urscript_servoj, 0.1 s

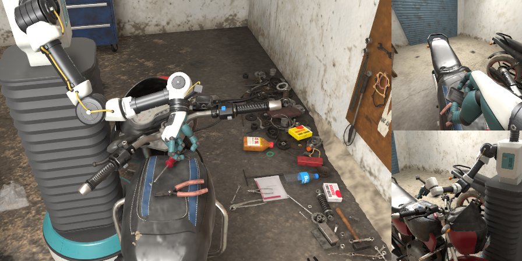R joints 21 26 83 -27 -107 136, 426 -559 135, 37 -46 -81, -78 -62 -1, 21, tips 17 22 107, 17 70 108, 6 45 63, -10 42 56, -22 42 51. Torso joints 451. Camera 305 -1407 902, 13 78 -62, 98 -18 -1
servoj([0.3638, 0.4511, 1.4494, -0.4655, -1.8723, 2.3716])
rq_move(200)
set_thumb([0.017, 0.022, 0.107])
set_index([0.017, 0.070, 0.108])
set_middle([0.006, 0.045, 0.063])
set_ring([-0.010, 0.042, 0.056])
set_little([-0.022, 0.042, 0.051])
set_torso([0.451])

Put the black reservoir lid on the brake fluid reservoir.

servoj([0.3308, 0.3950, 1.5850, -0.5436, -1.8146, 2.2581])
rq_move(242)
set_thumb([0.017, 0.024, 0.106])
set_index([0.017, 0.066, 0.107])
set_little([-0.021, 0.041, 0.052])
